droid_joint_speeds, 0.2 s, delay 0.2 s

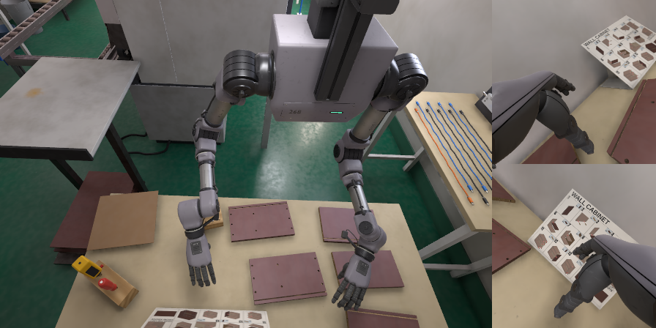R joints -22 23 109 31 -40 -10, 390 -332 930, 15 10 -98, 96 22 17, 96, tips 15 -12 123, 26 105 124, 5 106 125, -16 106 122, -40 102 103. L joints -9 -3 97 48 -40 -54, 465 126 913, 36 -30 -88, -78 42 -46, 96, tips 15 12 123, 26 -105 124, 5 -106 125, -16 -106 122, -40 -102 103. Torso joints 647. Base. Camera 643 -232 1855, -61 3 -79, 1 100 3

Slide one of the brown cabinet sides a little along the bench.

[0.19, -0.16, -0.32, 1.08, 0.06, -1.39, 0.00, 0.000, 0.000, 0.000, 0.000, 0.000, 0.000, 0.000, 0.000, 0.000, 0.000, 0.000, 0.000, 0.000, 0.000, 0.000, -0.06, 0.21, -0.44, 1.41, -0.03, -1.48, 0.00, 0.000, 0.000, 0.000, 0.000, 0.000, 0.000, 0.000, 0.000, 0.000, 0.000, 0.000, 0.000, 0.000, 0.000, 0.000, 0.000, 0.000, 0.000, 0.00]
